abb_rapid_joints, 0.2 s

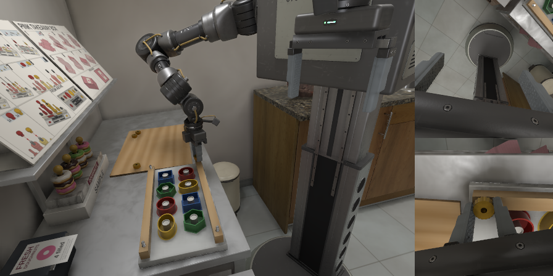R joints 71 55 -119 131 -60 -36 171, 284 -335 67, 0 0 -100, 21 98 0, 28. L joints 139 17 -115 143 -48 22 -146, 322 138 396, 0 0 -100, 0 -100 0, 110. Torso joints 895. Base. Camera 681 302 506, -52 -73 -44, -79 61 -8
T_ROB_R: MoveAbsJ [71.4,55.2,-118.9,130.9,-60.0,-36.0,170.7], vmax, fine, tool0;
T_ROB_R: g_MoveTo 27.5;
T_ROB_L: MoveAbsJ [139.0,17.0,-115.1,143.5,-47.6,21.6,-145.9], vmax, fine, tool0;
T_ROB_L: g_MoveTo 110.0;
Set_torso [894.5];
Set_base [0.0,0.0,0.0];

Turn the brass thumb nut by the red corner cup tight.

T_ROB_R: MoveAbsJ [71.5,55.3,-118.9,131.0,-60.1,-35.9,170.8], vmax, fine, tool0;
T_ROB_R: g_MoveTo 42.5;
